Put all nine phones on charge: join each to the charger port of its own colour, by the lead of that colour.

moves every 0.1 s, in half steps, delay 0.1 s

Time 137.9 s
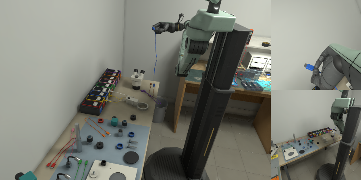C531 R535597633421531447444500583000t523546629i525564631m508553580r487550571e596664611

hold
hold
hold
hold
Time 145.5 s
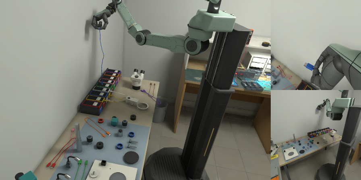C531 R436598618504582443400500493000t523546629i525564630m508553580r487550571e515604610

hold
hold
hold
hold
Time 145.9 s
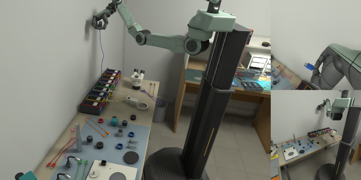C531 R436598618504582443400500493000t523546629i525564630m508553580r487550571e515604610

hold
hold
hold
R500520498
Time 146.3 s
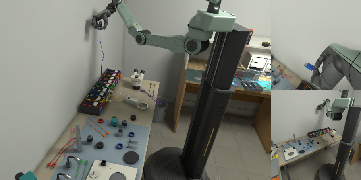C531 R436598618504582443400500493000t523546629i525564630m508553580r487550571e515604610

R503542495
R517562479
R531572462
R541578448t500503499r500500501
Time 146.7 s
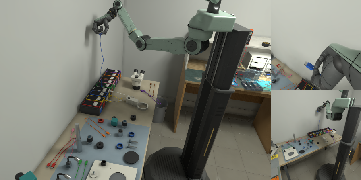C531 R439611614503582443400499494000t523546629i525564630m508553580r487550571e518619608

R546578441
R547580439500504498500t501504498m500501498r500500499
R546580441500510498500i501496498m500501497r500501497
R546576443503516497500t501505497i501495497
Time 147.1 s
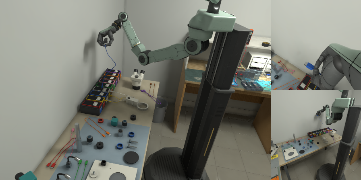C531 R448626603501583444400499497000t523546629i525564630m508553579r487550571e523638601

R543574446505522497500t500506497m500501498r500501498
R541574448507528497500m500500498
R539576447507532497500r500500499
R534578448507536497500m500500499
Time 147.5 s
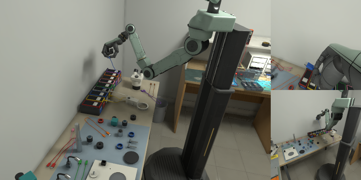C531 R457643591492585448401500516000t523546629i525564630m509554576r487552568e534660588

R530580451507544495500
R524578456508550494500
R517572463506554493500
R509566469505554495500
